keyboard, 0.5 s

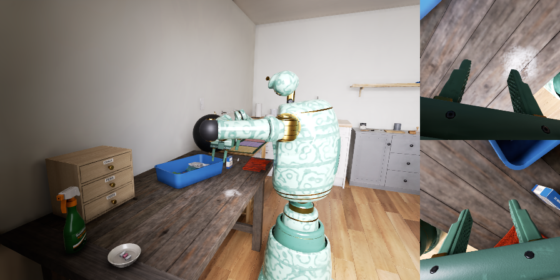R 162 342 1492, -16 99 4, -40 -10 91, 51. L 48 353 1230, -12 98 12, 99 13 -1, 51. Base. Camera 539, 0 19 98, 100 0 0

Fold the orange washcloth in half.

B -21 -132 0.0
